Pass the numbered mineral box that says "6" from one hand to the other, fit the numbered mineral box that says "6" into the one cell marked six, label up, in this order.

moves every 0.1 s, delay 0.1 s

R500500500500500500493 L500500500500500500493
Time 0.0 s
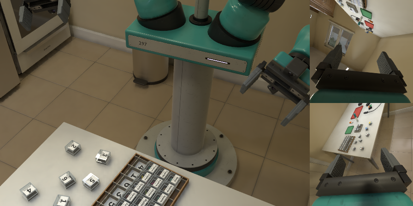C542 R427608446505538408403524504094 L553618380430532436571527436094

R501502496500499500500 L495501503501500498500
R502505489500496500486 L488503507503501496490
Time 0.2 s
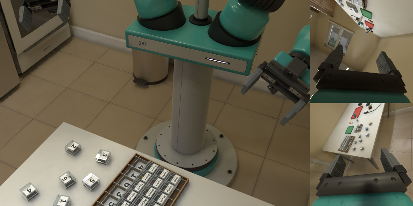C542 R427608446505538408403524504090 L553618380430532436572527436087

R504510479500493501500 L479506511504502492500
R506515468501490501493 L471508516506503486493
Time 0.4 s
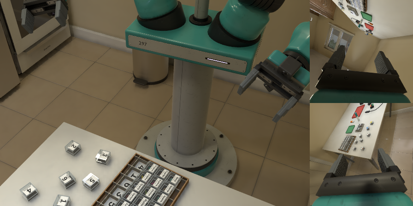C542 R428609443509538408403524500080 L549619382431537438572526436080

R508518463501487502500 L468508518507502483500
R508519462501487503493 L470507517506502482493
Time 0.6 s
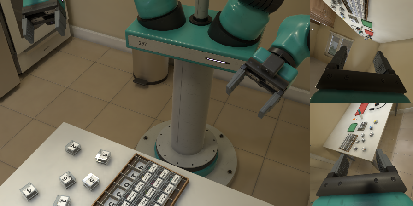C542 R429613435516539409403523492073 L542620385435547441573520435073

R508519462501487503500 L472508516505502482500
R508519463501487503493 L474507515505501482493
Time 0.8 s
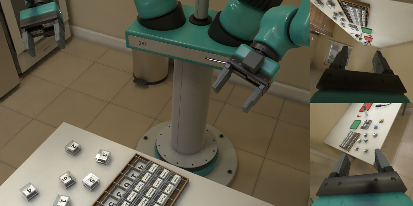C542 R431618427524540412404521483066 L536622389441558444575513435066

R508520462501487504500 L474507516505501482500
R508520463501488504493 L475507515503502482493
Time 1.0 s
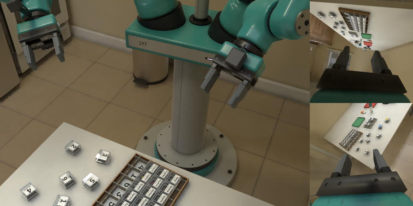C542 R433622419532541415406518473059 L530623392449568447576505435059

R508521463502488505500 L474508515503502482500
R508521464502489506496 L473507516503502482496
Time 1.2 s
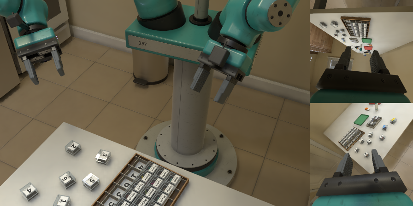C542 R435627411539543419408516464052 L525625395458575449575496433052

R508522464502489506500 L472507516502502482500
R507522464502489506500 L471507517501502482500
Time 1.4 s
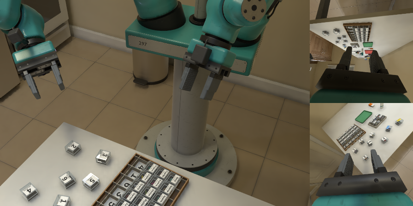C542 R436631403544547423411512456048 L519626399468581451573488432048

R507523465503490507500 L475505514501502486500
R508524466504490508500 L482504510501502491500
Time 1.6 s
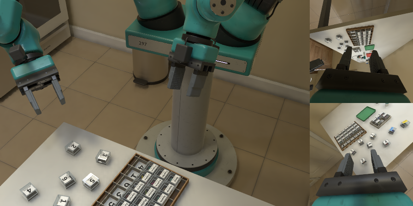C542 R438636395548550428415509449048 L512628402479585452569479431048

R508525467504491509500 L490502505499508491500
R507528467504492509500 L495501502496519488500
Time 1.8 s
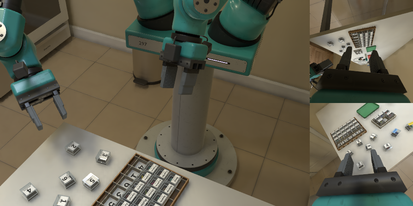C542 R440642388551555434418506442048 L509628404483586453566475429048

R508528471504492508500 L500500501494530483500
R508530475505493508500 L500500500492539479500
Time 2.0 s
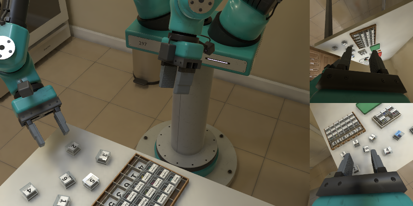C542 R441648381551561439422503438048 L509629404484587453550466420048

R507526481504495507500 L500500500491544477500
R505518489502498504500 L500500500491544476500
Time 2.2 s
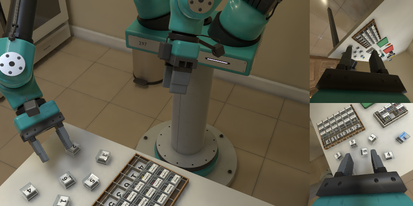C542 R443655376550566444425501433048 L509629404483586453516455412048

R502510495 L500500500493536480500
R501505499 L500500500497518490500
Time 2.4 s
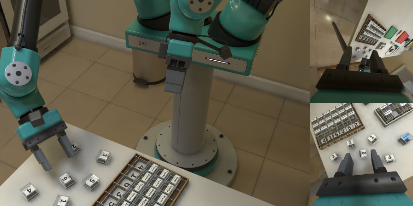C542 R444658374550568446426500432048 L509629404484586452479450416048

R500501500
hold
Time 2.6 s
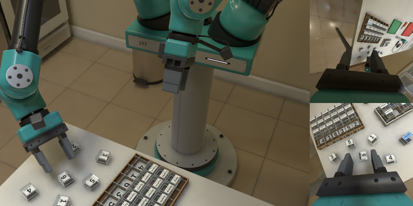C542 R444659374549568445426500433048 L509629404484587453469450419048

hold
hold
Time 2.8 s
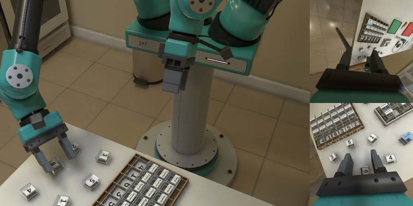C542 R444659374549568445426500433048 L509629404484587453469450419048

hold
R494501507500500500495 L500500500496519490500
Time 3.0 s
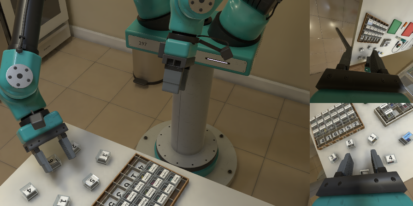C542 R444659374549568445426500433048 L509629404484587453469450419048

R487502515 L500500500492538480500
R480503521500499500500 L500500500491545475500
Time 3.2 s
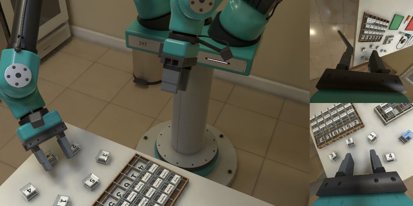C542 R442659376549568445426500433043 L509629404483586453449451429048

R479504524 L500500500491544476500
R480504522 L499500500491545475500
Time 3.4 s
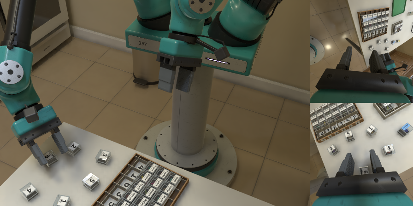C542 R438660381550568446427499432043 L509629404484587453421460454048

R487502515500499500500 L500500500491543476500
R493502509 L500500500494531483500
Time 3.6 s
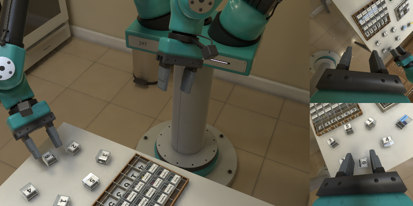C542 R434660385550567446427500432043 L509629404484587453404474486048

R497500503 L501500500498513493500
hold
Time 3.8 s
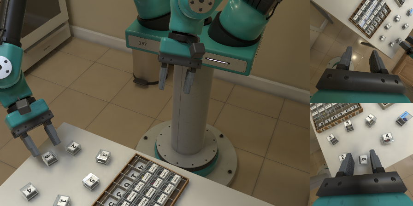C542 R433661387550567446427499432043 L509629404483587453401484505048

L500500500500500500500
hold
R499501502 L500500500497513493500
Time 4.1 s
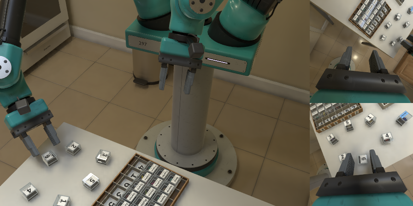C542 R433661387550567446427500431043 L509629404483587453401485506048

R496503504 L500500500494532483500
R495507506 L500500500492542477500
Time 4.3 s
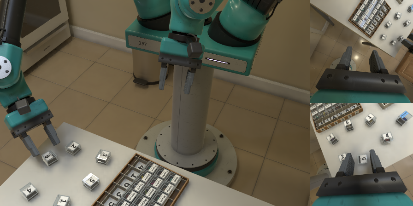C542 R433661387550567446427500431043 L509629404483587453402489514048

R495510506 L500500500491544476500
R496512505 L499500500491542477500
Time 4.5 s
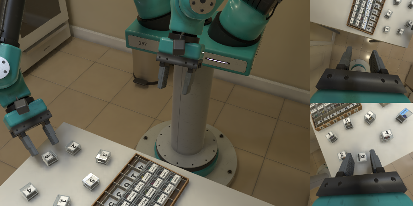C542 R431662388550567446427499432043 L509629404483587453410506544048

R498513503 L500500500492538479500
R500512500 L500500500495527485500
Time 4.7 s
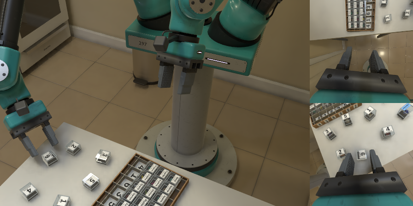C542 R430664389550567446427499431043 L509629404483587453431524568048

R501508499 L500500500498512494500
R501504499
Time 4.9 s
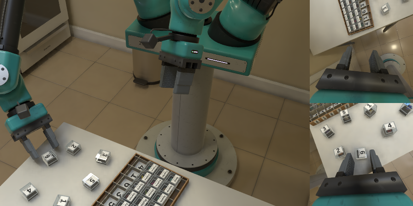C542 R430667389550567446427500431043 L509629404484587453451534580048

hold
hold
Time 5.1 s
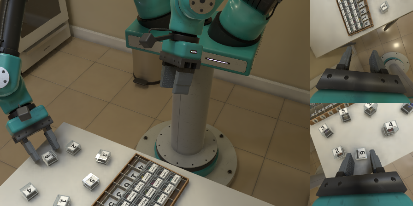C542 R431668389550567446427500431043 L509629404483587453454535581048

R500499500500500500460
R500500500501500500460
